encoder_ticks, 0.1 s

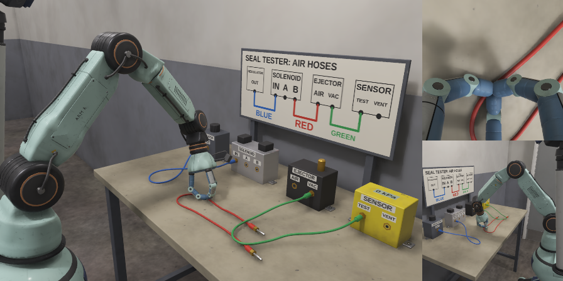R joints -5 25 103 148 -52 6, 447 -56 855, -7 -41 -91, -92 -32 21, 0, tips 0 -7 134, 5 4 134, -8 6 135. Torso joints 196. Base. Camera -160 -843 1388, 59 75 -32, 79 -62 0
1986,2337,3225,3735,1458,2121,0,0,-7,134,5,4,134,-8,6,135,196,0,0,2048

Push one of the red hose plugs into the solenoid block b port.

1947,2340,3225,3718,1464,2110,0,0,2,129,-4,-3,127,4,-2,126,196,0,0,2048
